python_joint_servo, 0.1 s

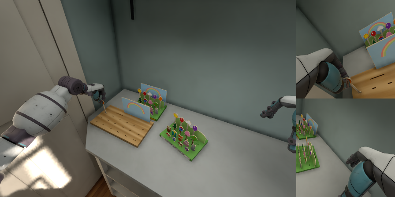R joints 15 90 9 133 67 -67 48, 546 -391 323, 0 0 -100, 100 0 0, 119, tips 21 -14 152, 30 130 154, 6 130 155. L joints 54 46 -24 88 50 -58 5, 838 399 136, 16 -5 -99, -97 20 -16, 0, tips 21 -50 153, 25 -68 154, 9 -54 84. Torso joints 503. Base. Head 7 37. Camera 186 11 686, 79 10 -61, 13 -99 0
right.servo_j([0.268, 1.578, 0.163, 2.329, 1.167, -1.170, 0.844])
right.gripper.move(0.119)
right.move_thumb(0.021, -0.014, 0.152)
right.move_index(0.030, 0.130, 0.154)
right.move_middle(0.006, 0.130, 0.155)
left.servo_j([0.947, 0.797, -0.424, 1.539, 0.871, -1.020, 0.085])
left.gripper.move(0.000)
left.move_thumb(0.021, -0.050, 0.153)
left.move_index(0.025, -0.068, 0.154)
left.move_middle(0.009, -0.054, 0.084)
torso.move(0.503)
base.move(0.000, 0.000, 0.000)
head.move(0.127, 0.652)

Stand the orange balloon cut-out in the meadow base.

right.servo_j([0.269, 1.574, 0.163, 2.329, 1.166, -1.174, 0.842])
left.servo_j([0.970, 0.803, -0.421, 1.568, 0.872, -1.062, 0.107])
left.move_thumb(0.022, -0.060, 0.149)
left.move_index(0.027, -0.058, 0.151)
left.move_middle(0.009, -0.054, 0.080)
